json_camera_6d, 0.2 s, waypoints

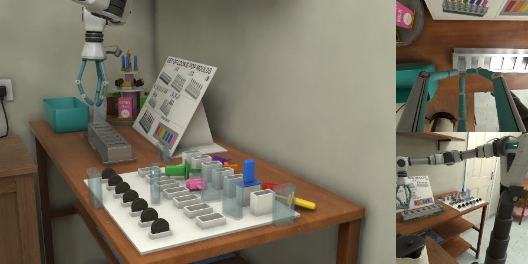R -353 -100 1589, -5 98 21, -12 21 -97, 16, tips 0 -17 199, 15 9 199, -7 4 197. Base. Camera 419, 0 -97 -25
{"arm": {"position": [-0.353, -0.100, 1.589], "rotation": [0.992, 0.068, -0.104, -0.116, 0.205, -0.972], "gripper": 0.016, "thumb": [0.000, -0.017, 0.199], "index": [0.015, 0.009, 0.199], "middle": [-0.007, 0.004, 0.197]}, "base": [0.000, 0.000, 0.000]}

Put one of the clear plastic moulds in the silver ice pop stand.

{"arm": {"position": [-0.359, -0.095, 1.588], "rotation": [0.993, 0.000, -0.122, -0.118, 0.241, -0.963], "gripper": 0.001, "thumb": [0.001, -0.006, 0.196], "index": [0.003, -0.004, 0.194], "middle": [-0.003, 0.002, 0.195]}, "base": [0.000, 0.000, 0.000]}
